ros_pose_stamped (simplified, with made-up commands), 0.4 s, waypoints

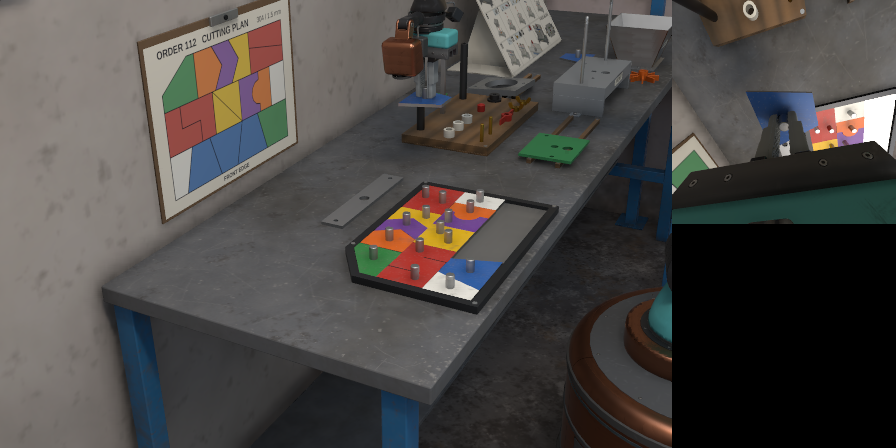R 608 34 953, 0 -1 -100, -98 20 0, 13. Base. Camera 187 1612 1465, 33 -84 -44, -94 -35 -4
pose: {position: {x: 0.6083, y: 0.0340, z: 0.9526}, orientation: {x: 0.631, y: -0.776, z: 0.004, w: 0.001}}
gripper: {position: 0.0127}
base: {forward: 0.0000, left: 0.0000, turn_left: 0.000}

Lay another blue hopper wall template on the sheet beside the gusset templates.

pose: {position: {x: 0.5287, y: 0.1721, z: 0.9144}, orientation: {x: 0.628, y: -0.778, z: 0.000, w: -0.002}}
gripper: {position: 0.0000}
base: {forward: -0.0001, left: 0.0000, turn_left: 0.000}
